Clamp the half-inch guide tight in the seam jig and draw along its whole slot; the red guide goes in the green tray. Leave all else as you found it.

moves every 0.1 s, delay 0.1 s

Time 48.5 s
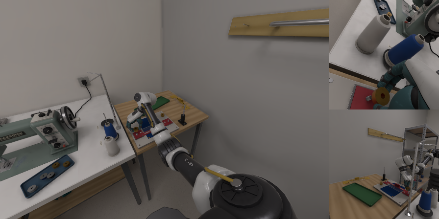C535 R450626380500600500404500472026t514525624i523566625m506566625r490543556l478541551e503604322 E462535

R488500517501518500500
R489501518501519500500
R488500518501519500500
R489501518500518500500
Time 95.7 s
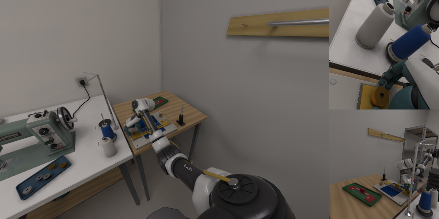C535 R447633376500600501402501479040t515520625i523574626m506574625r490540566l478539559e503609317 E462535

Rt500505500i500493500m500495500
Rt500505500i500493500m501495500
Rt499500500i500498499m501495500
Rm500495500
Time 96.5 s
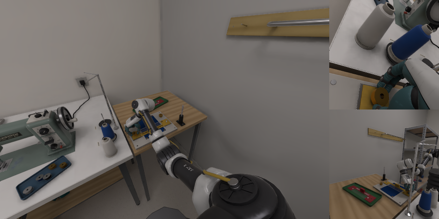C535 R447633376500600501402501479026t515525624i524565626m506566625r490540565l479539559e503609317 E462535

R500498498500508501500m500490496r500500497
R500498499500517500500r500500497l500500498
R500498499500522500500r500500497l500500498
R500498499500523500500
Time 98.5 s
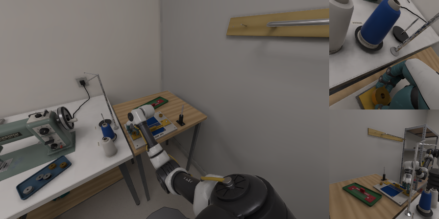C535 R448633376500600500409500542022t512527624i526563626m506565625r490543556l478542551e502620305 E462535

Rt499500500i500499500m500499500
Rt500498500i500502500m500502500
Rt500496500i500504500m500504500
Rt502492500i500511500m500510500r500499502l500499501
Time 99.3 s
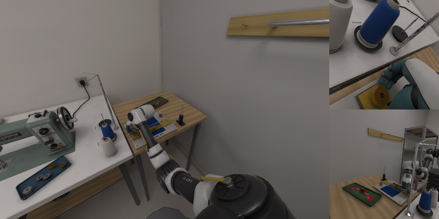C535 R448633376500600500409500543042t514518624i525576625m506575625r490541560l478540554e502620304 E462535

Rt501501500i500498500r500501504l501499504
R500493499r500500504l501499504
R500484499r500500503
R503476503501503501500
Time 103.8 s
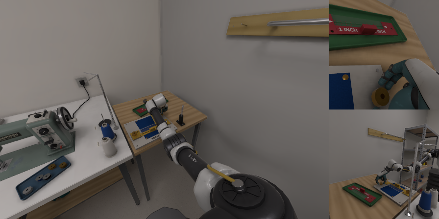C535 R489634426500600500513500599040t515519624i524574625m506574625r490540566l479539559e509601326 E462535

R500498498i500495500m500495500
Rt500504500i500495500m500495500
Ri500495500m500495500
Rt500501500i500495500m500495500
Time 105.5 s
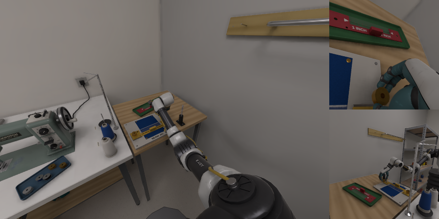C535 R495628418500600501486499599025t515526624i524566625m506566625r490541558l479540553e523609323 E462535

R511497481499484500500
R508499485500488500500
R506501489500491500500r500501499l500501499
hold
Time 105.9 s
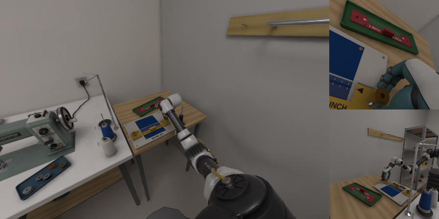C535 R499628411500600501465499594025t515526624i524566625m506566625r490541557l478541552e535612320 E462535

R501498497
hold
hold
hold
R500499499
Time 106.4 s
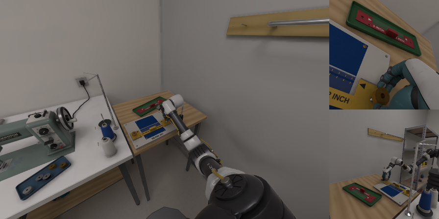C535 R500629410500600500462500592025t515526624i524566625m506566625r490542556l478542551e538612319 E462535

R500500499500500501500
R499501499
R500502499
R499502499
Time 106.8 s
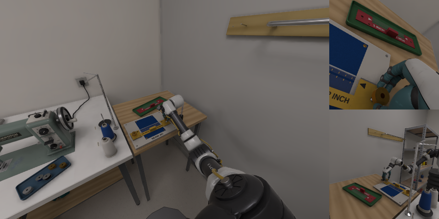C535 R500630410499600500462500592025t515526624i524566625m506566625r490542556l478542551e539612319 E462535

R499502499
R499502498
R500503498
hold
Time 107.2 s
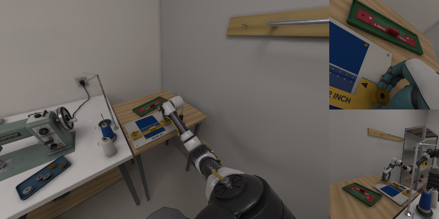C535 R500632410499600500462500592025t515526624i524566625m506566625r490542556l478542551e538613319 E462535

R500500499
hold
hold
R500498499
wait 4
Rt500515497r500501499
hold
hold
Rt500511497i499495498m500496498
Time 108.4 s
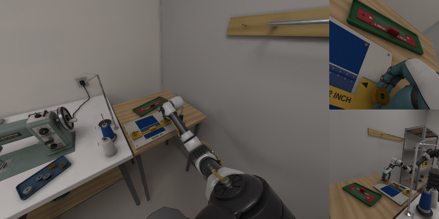C535 R500632410499600500462500592025t515526624i524566625m506566625r490543556l478542551e539613319 E462535

Rt500503499i500498499m500499499
Rt500499500i500501500m500501500
Rt500497500i500503500m500503500
Rt500495500i500507500m500506500r500499501
Rt500494500i499509500m500507500r500497503l500499501
Rt500497500i499505500r500498506l501498505
Rr500499504l500498504
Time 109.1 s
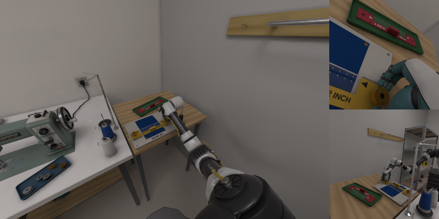C535 R500632410499600500462500592037t515520624i524573625m506572625r490542557l478542551e538613319 E462535

Rr500500503l500500504
Rr500501504l500499504
R499498499l501499504
R498497503
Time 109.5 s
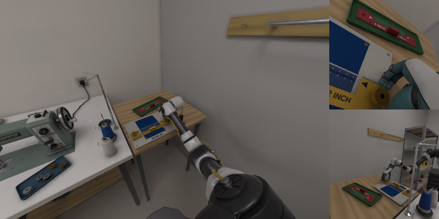C535 R500632410499600500462500592040t515519624i524574625m506574625r490541562l478540557e539613319 E462535

R495497507r500500502
R487497506r500499501
R481498505r500499501
R480498511t502506499
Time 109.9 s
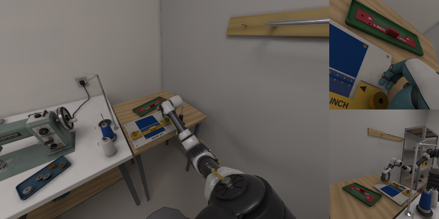C535 R498632412500600500462500592045t514515625i524574625m506574625r490541565l479539559e534612320 E462535

R486498519t502509499
R499498523t499512499
R511499521t496511499
R522499511t495507499
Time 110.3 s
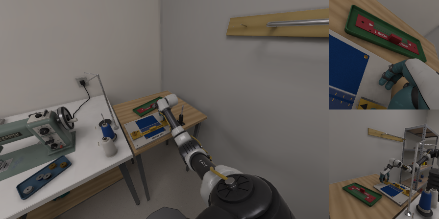C535 R493632419499600500462500592041t519518624i524574625m506574625r490540566l479539559e527608324 E462535

R525499498t495502500
R520497485t497499500
R511498478t499496501
R498498476t501494501
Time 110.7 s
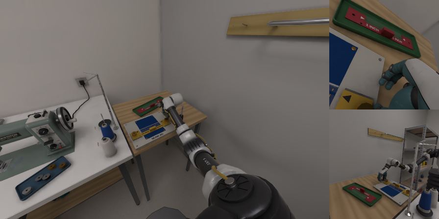C535 R501632419499600500462500592033t513526623i524574625m506574625r490540566l479539559e533607324 E462535

R488499480t502493501
R478499488t505493501
R474499498t507497501
R477499510t508502500
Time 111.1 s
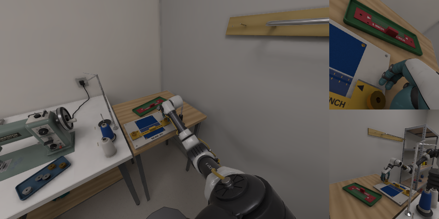C535 R499632413500600500461500592043t510516624i524574625m506574625r490540566l479539559e534612320 E462535

R486499519t506507500
R499499524500500500500t503509500
R511499521t499509500
R521498510t496506499
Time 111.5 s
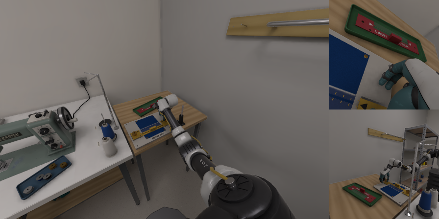C535 R494632419499600500461500592043t521516625i524574625m506574625r490540566l479539559e527608324 E462535

R525498498t494503499
R521498485t493498500
R513499477t494494501
R499499474t497492501
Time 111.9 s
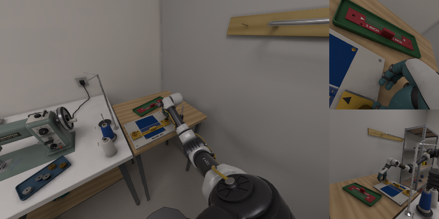C535 R501632420499600500462500592032t516527623i524574625m506574625r490540566l479539559e533607324 E462535

R488499478t500491501
R478499488t502493501
R475499498t506497501
R478498510t507501500
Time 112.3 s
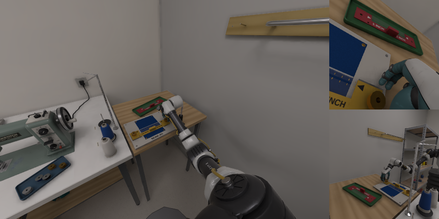C535 R498632413500600500461500592044t509516624i524574625m506574625r490540566l479539559e534612320 E462535

R486499519t507507500
R499499523t503510500
R510499521t499512499
R521498512t495510499
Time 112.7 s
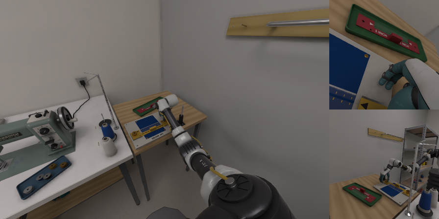C535 R493632418499600499461500592046t521513625i524574625m506574625r490540566l479539559e527608324 E462535

R525498500t492505499
R522498486t492500500
R513499477t494496501
R500499475t497493501
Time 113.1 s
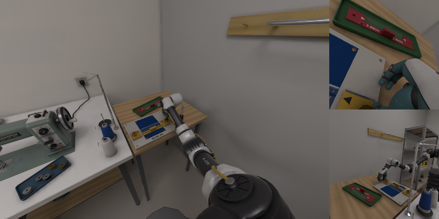C535 R501632420499600500462500592031t515528623i524574625m506574625r490540566l479539559e533607324 E462535

R490498479t500492501
R489498487t503492501
Rt506495501
Rt507498501
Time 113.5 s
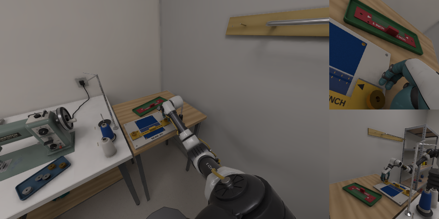C535 R500632412500600500461500592041t509519624i524574625m506574625r490540566l479539559e536612320 E462535

Rt506500500
R499498499t505502500
R493498499t504504500
R483497499t503505500
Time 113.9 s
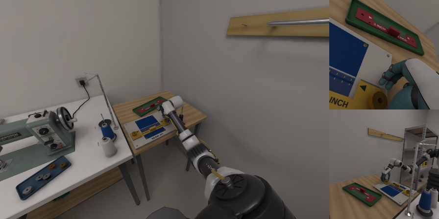C535 R500633412499600500461500592044t515515625i524574625m506574625r490540566l479539559e536612320 E462535

R479497505
R481498516t502507499
R493498523t500508499
R506499524t498507499
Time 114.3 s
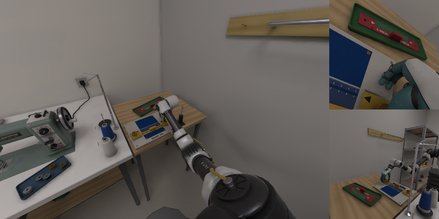C535 R493632415499600500461500592043t519516625i524574625m506574625r490540566l479539559e528610322 E462535

R518498516t497502500
R524498504t497499500
R523497490t498498500
R518498479t499497500
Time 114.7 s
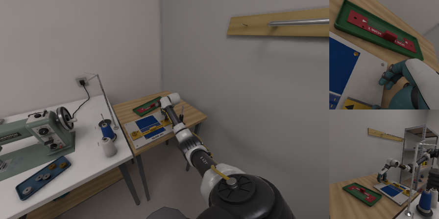C535 R498633422499600500461500592037t516522624i524574625m506574625r490540566l479539559e529606325 E462535

R505498474t500496500
R492499474t501495501
R481498482t502495501
R474499491
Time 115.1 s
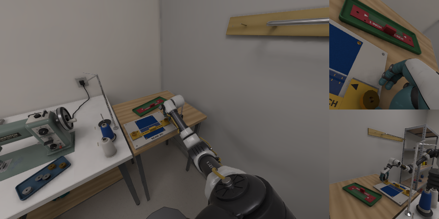C535 R501632414500600500461500592040t512520624i524574625m506574625r490540566l479539559e537611321 E462535

R475498505t504500500
R480498517t504503500
R493498524t503506500
R506498525t500508500
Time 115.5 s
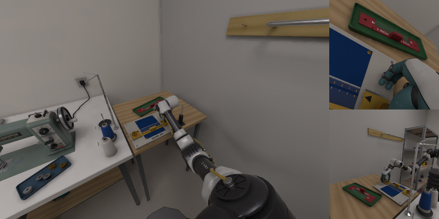C535 R493633415499600500461500592046t517513625i524574625m506574625r490540566l479539559e528611322 E462535

R518498516t498507500
R526498505t495504500
R524499491t496501499
R519499479t496497500
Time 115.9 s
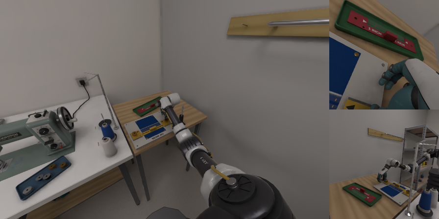C535 R498633422499600500462500592035t518524624i524574625m506574625r490540566l479539559e529606325 E462535

R505498474t498496500
R492498474
R488499479t501496500
R493500484t503497500
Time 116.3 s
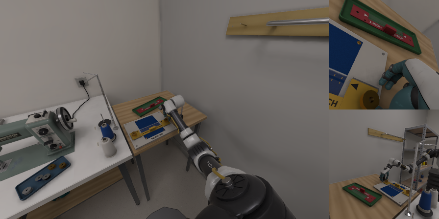C535 R501633414500600500462500592038t511521624i524574625m506574625r490540566l479539559e537611321 E462535

R499500491t504499500
Rt502500500
Rt501501500
hold
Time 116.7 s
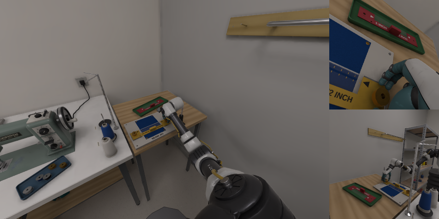C535 R500633410499600500461500592041t515518624i524574625m506574625r490540566l479539559e539613318 E462535

hold
Rt500505500i500496500m500496500
R500498498500500499500
Ri500496500m500496500
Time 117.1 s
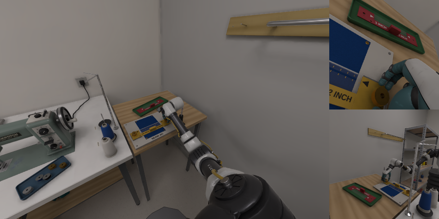C535 R500633410499600500461500592036t515521624i524572625m506572625r490540566l479539559e539613318 E462535

R500498499t500504500i500496500m500496500
Ri500496500m500496500
Rt500504500i500496500m501496500
Rt500499500i500498500m501496500
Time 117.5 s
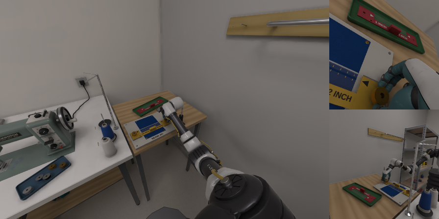C535 R501633410500600500461500592028t515524624i524568625m506567625r490540566l479539559e538613319 E462535

Ri500501500m500498500
Rt501513497i499495499m499495498r500500499l500500499
R499498498500501500500t502526493i499489497m499491496r500500497l500500498
R499498498500509500500t502522494m500492497l501500497
R499497498501517500500t502522493m500491496r500500497
R499497499501522500500t503524492i498488497m500490496r500500497l501501497
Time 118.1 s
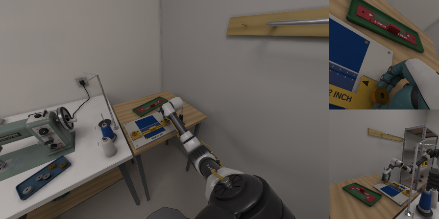C535 R500633410500600500465500594024t515526624i524566625m506565625r490540563l479539557e537613318 E462535

R499498499500523500500t504527490i497487496m499488495
R499497499500523500500t504530488i497485495m499486494r500500497l500500498
R500497499500522500500t505532488i498484495r500500497l500500498
R500497499500515500500l500500498
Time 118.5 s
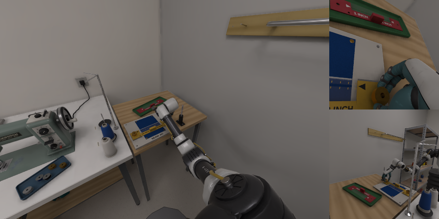C535 R500633410500600500495500600024t514527624i524566625m505565625r490540560l479540554e530615317 E462535

Rr500501498l500501498
hold
hold
R500497499501509500500t506532487r499501499l500501499
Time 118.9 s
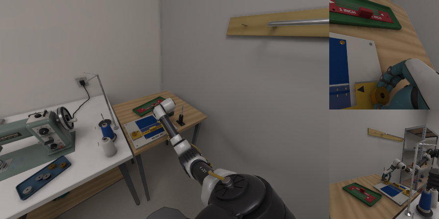C535 R501633410500600500508500600023t514527624i525565625m505565625r491541557l479540552e527616317 E462535

R500498499501517500500
R499498499500522499500
R500497499500523499500m500486494r500501499
R500497500500523500500
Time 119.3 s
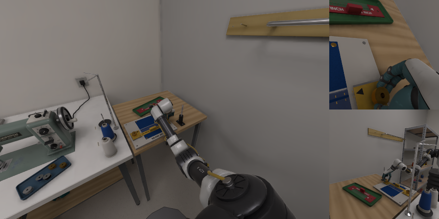C535 R500633410500600500526500597023t513527624i525565625m505565625r490542557l478541551e522615317 E462535

R500497499500521500500
R500497499500514500500t510532488i496485495l500501500
hold
hold
